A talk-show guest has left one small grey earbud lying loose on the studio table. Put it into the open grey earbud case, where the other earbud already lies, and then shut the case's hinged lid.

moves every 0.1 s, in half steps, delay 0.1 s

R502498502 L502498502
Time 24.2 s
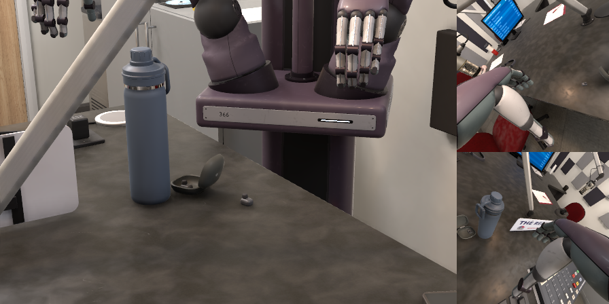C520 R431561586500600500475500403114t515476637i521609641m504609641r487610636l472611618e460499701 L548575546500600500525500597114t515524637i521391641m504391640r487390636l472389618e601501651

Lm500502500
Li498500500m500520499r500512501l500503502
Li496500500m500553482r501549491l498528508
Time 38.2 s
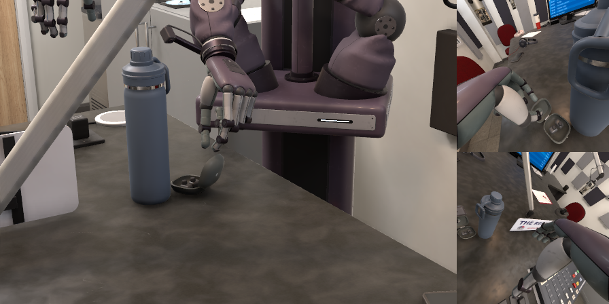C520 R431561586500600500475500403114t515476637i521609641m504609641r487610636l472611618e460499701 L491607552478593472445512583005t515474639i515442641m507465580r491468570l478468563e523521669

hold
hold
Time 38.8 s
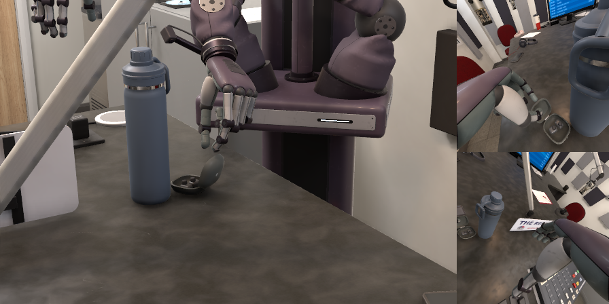C520 R431561586500600500475500403114t515476637i521609641m504609641r487610636l472611618e460499701 L491607552478593471445512583008t515476639i515440641m507465580r491468570l478468563e523522670

L531532495
L527538490
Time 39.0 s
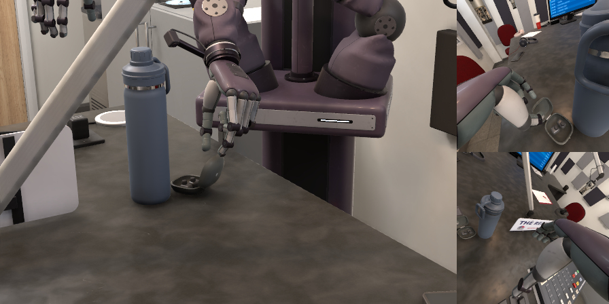C520 R431561586500600500475500403114t515476637i521609641m504609641r487610636l472611618e460499701 L493609552478593471445512582020t515484639i515432641m507465580r491468570l478468563e522522670

L516540495
L504538500
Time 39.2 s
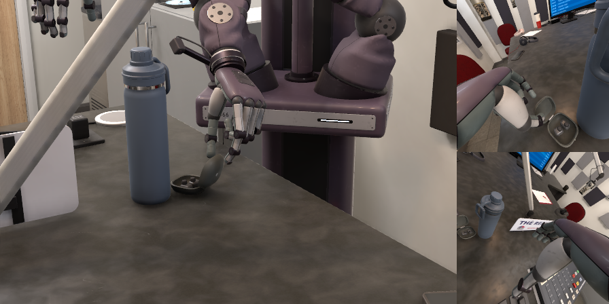C520 R431561586500600500475500403114t515476637i521609641m504609641r487610636l472611618e460499701 L495614551478593472445512583023t515486639i515431641m507465580r491468570l478468563e520525669

L493530507
L491524509
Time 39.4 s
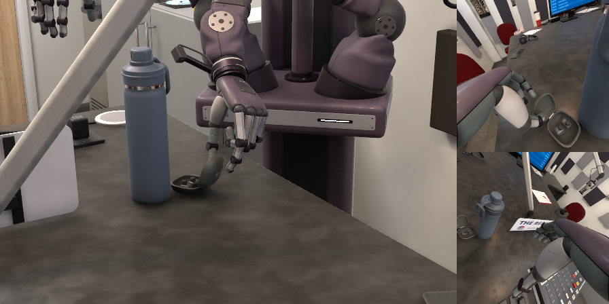C520 R431561586500600500475500403114t515476637i521609641m504609641r487610636l472611618e460499701 L495617551478593471445512582023t515486639i515431641m507465580r491468570l478468563e518527670

L487508511
L487494511
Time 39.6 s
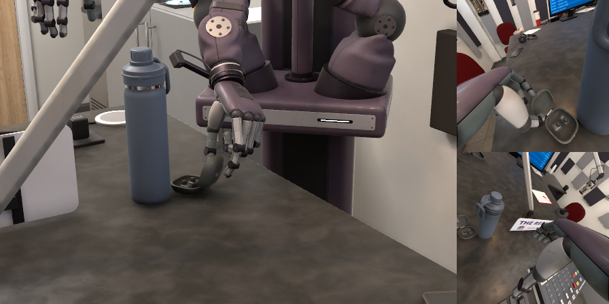C520 R431561586500600500475500403114t515476637i521609641m504609641r487610636l472611618e460499701 L494619552478593471445512583023t515486639i515431641m507465580r491468570l478468563e517529670

L485480511
L485474511
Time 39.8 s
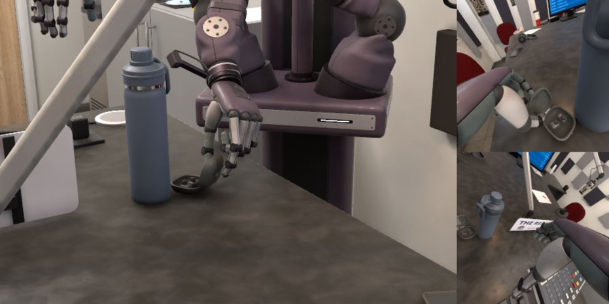C520 R431561586500600500475500403114t515476637i521609641m504609641r487610636l472611618e460499701 L493618553478593471445512582023t515486639i515431641m507465580r491468570l478468563e517528671

L481470514
L474470518
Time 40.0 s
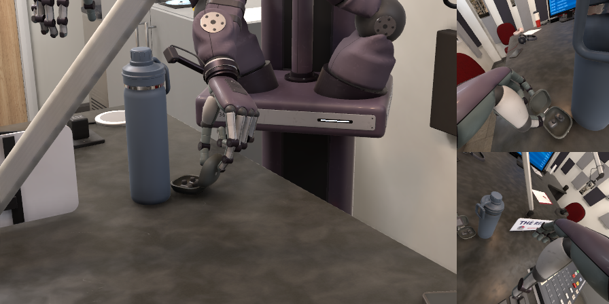C520 R431561586500600500475500403114t515476637i521609641m504609641r487610636l472611618e460499701 L491616554478593471445512582023t515486639i515430641m507465580r491468570l478468563e518527671

L466474523e512484505
L460482527
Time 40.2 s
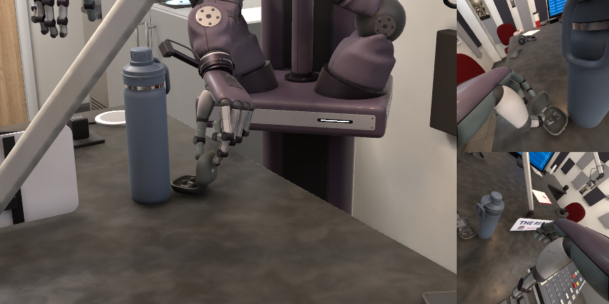C520 R431561586500600500475500403114t515476637i521609641m504609641r487610636l472611618e460499701 L489613555478593471445512582023t515486639i515430641m507465580r491468570l478468563e519526672

L457494530
L455506530
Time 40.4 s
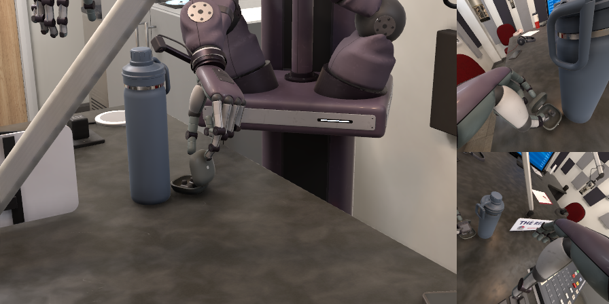C520 R431561586500600500475500403114t515476637i521609641m504609641r487610636l472611618e460499701 L485612557478593471445512582023t515486639i515430641m507465580r491468570l478468563e520525673

L460518527
L464526525
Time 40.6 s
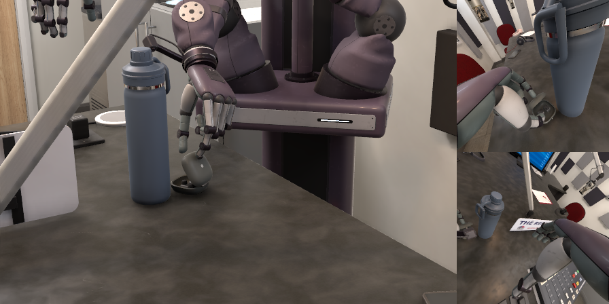C520 R431561586500600500475500403114t515476637i521609641m504609641r487610636l472611618e460499701 L481613560478593471445512582023t515486639i515430641m507465580r491468570l478468563e519525674

L474530520
L481528514
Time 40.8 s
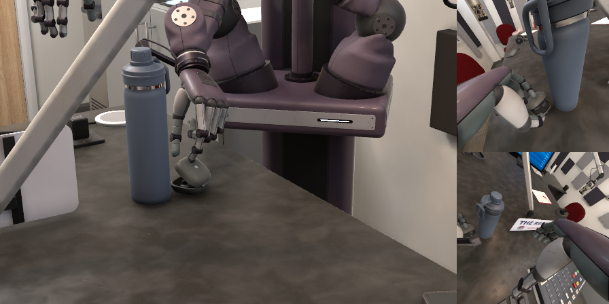C520 R431561586500600500475500403114t515476637i521609641m504609641r487610636l472611618e460499701 L478615562478593471445512582023t515486639i515430641m507465580r491468570l478468563e517527675

L489524509
L494518505
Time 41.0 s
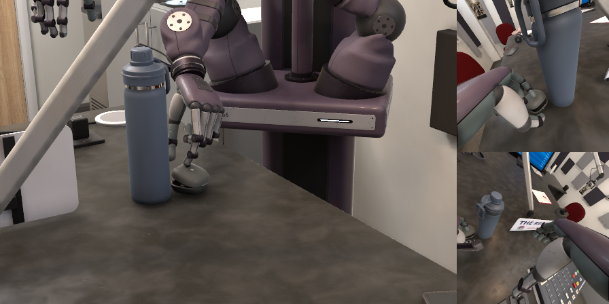C520 R431561586500600500475500403114t515476637i521609641m504609641r487610636l472611618e460499701 L476618563478593471445512582023t515486639i515430641m507465580r491468570l478468563e516529675

L498514504
L502510502
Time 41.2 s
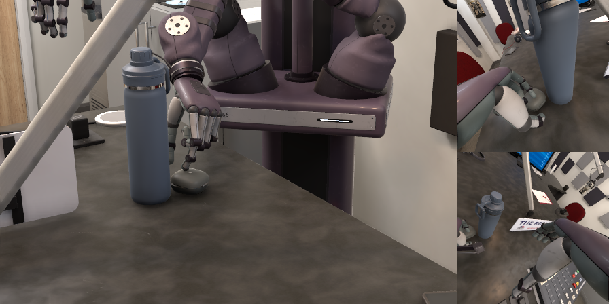C520 R431561586500600500475500403114t515476637i521609641m504609641r487610636l472611618e460499701 L475620563478593471445512582023t515486639i515430641m507465580r491468570l478468563e514531676

hold
hold
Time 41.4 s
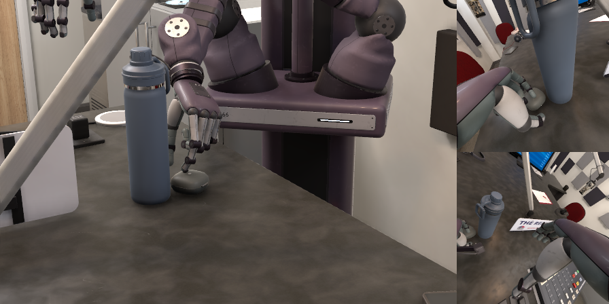C520 R431561586500600500475500403114t515476637i521609641m504609641r487610636l472611618e460499701 L476620563478593471445512582023t515486639i515431640m507465580r491468570l478468563e514531676

hold
L506484504t500512500i500486500
L509462511t500515500i500480500
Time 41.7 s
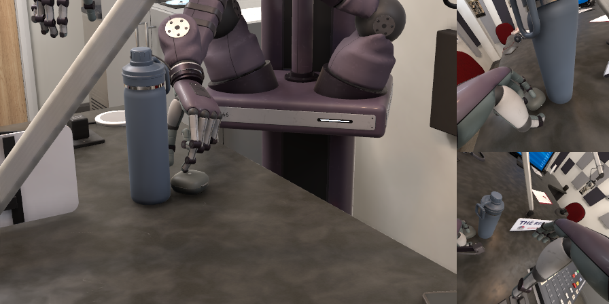C520 R431561586500600500475500403114t515476637i521609641m504609641r487610636l472611618e460499701 L476620563478593471445512582023t515486639i515431640m507465580r491468570l478468563e514531676

L516434519t500512500
L526420528i500496500
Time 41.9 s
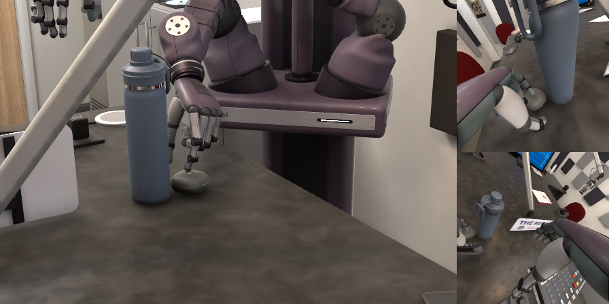C520 R431561586500600500475500403114t515476637i521609641m504609641r487610636l472611618e460499701 L476617564478593471445512582043t515498639i515415641m507465580r491468570l478468563e516528677

L533420537
L538426543i500503500
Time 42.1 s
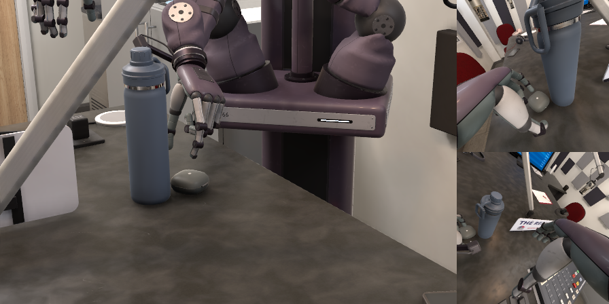C520 R431561586500600500475500403114t515476637i521609641m504609641r487610636l472611618e460499701 L478612566478593471445512583046t515500639i515412640m507465580r491468570l478468563e518525679

L538436545i500502500
L537444541e547454532
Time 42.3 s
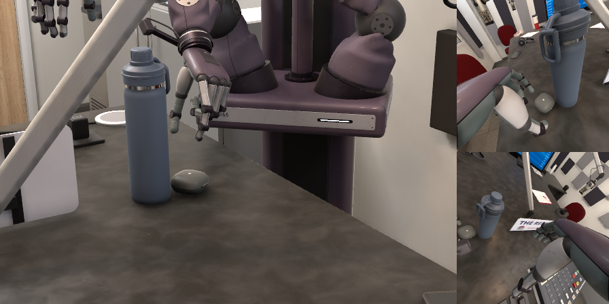C520 R431561586500600500475500403114t515476637i521609641m504609641r487610636l472611618e460499701 L481604570477593471445512583045t515500639i515415640m507465580r491468570l478468563e524518684

L531456535
L526464528
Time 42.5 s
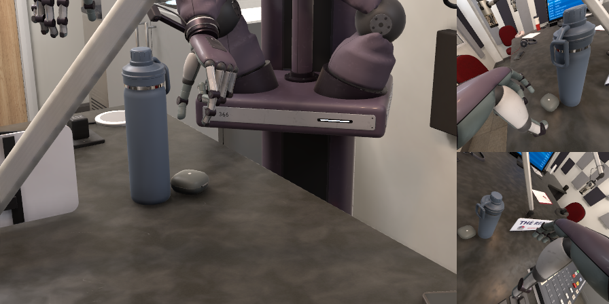C520 R431561586500600500475500403114t515476637i521609641m504609641r487610636l472611618e460499701 L484600573477593471445512582045t515500639i515415641m507465580r491468570l478468563e526516686

L517476517
L509488511
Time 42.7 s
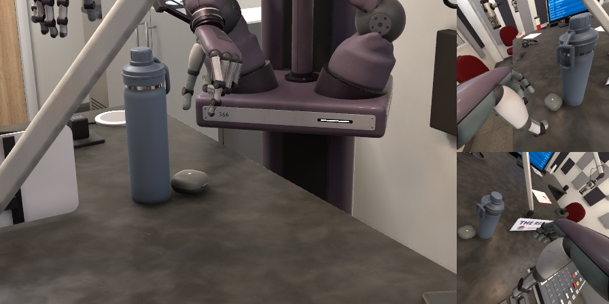C520 R431561586500600500475500403114t515476637i521609641m504609641r487610636l472611618e460499701 L486597576477593471445512582044t515500639i515416641m507465580r491468570l478468563e530513688

hold
hold
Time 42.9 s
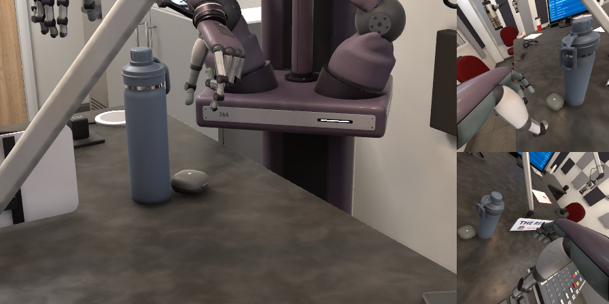C520 R431561586500600500475500403114t515476637i521609641m504609641r487610636l472611618e460499701 L487596577477593471445512582044t515500639i515416641m507465580r491468570l478468563e531512689

hold
hold
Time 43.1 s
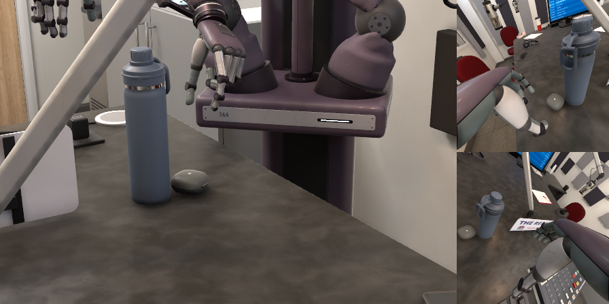C520 R431561586500600500475500403114t515476637i521609641m504609641r487610636l472611618e460499701 L487596577478593471445512582044t515500639i515416641m507465580r491468570l478468563e531512689

hold
hold
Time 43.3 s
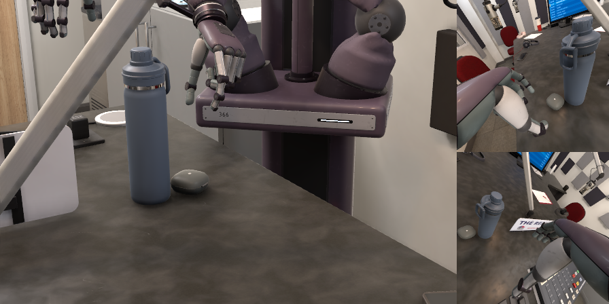C520 R431561586500600500475500403114t515476637i521609641m504609641r487610636l472611618e460499701 L487596577478593471445512582044t515500639i515416641m507465580r491468570l478468563e531512689

L502498500
hold
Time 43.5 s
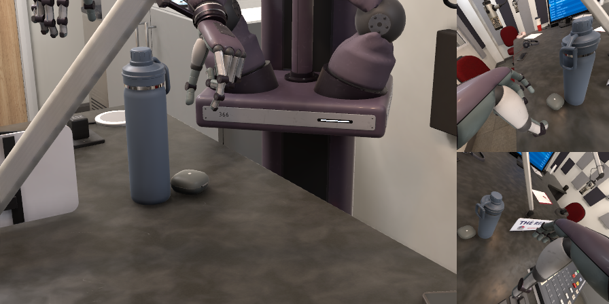C520 R431561586500600500475500403114t515476637i521609641m504609641r487610636l472611618e460499701 L487596577478593471445512582044t515500639i515416641m507465580r491468570l478468563e531512689

hold
